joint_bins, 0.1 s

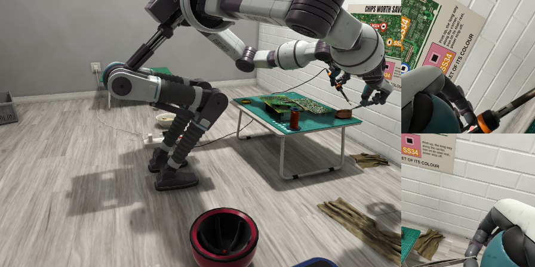R joints 124 82 -104 105 67 -22 50, 768 -452 434, 8 37 -93, 99 -12 3, 0, tips 24 48 133, 28 65 135, 9 56 79. L joints 95 4 -61 86 -8 -93 36, 900 -102 443, 22 45 -86, -97 20 -14, 17, tips 22 -38 154, 32 -76 153, 5 -76 152. Torso joints 58. Base. Camera -276 -1387 843, 28 88 -39, 95 -31 -2

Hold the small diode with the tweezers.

128 128 128 128 128 128 128 1 128 128 128 128 128 128 128 128 128 128 128 128 128 128 128 128 4 128 128 128 128 128 128 128 128 128 128 128 128 128
